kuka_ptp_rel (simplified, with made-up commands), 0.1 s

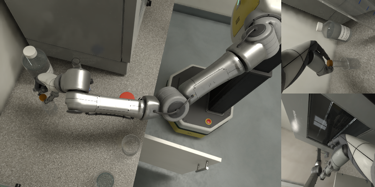R joints 23 20 -10 135 -115 57 -91, 416 38 728, -21 97 10, 97 22 -14, 104, tips 9 -10 133, 25 112 135, 7 113 135, -11 113 131. L joints 47 52 -5 52 -126 56 121, 818 561 545, 33 46 -82, -84 53 -4, 13, tips 15 -29 134, 17 -68 136, 7 -48 68, -11 -47 60. Torso joints 785. Camera 459 842 1455, 0 -39 -92, -97 -22 10

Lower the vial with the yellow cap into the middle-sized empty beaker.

L: PTP_REL {A1 -0.75, A2 -0.53, A3 -0.03, A4 -0.46, A5 0.14, A6 -1.19, A7 -0.52}
L: GRIP(0.0)
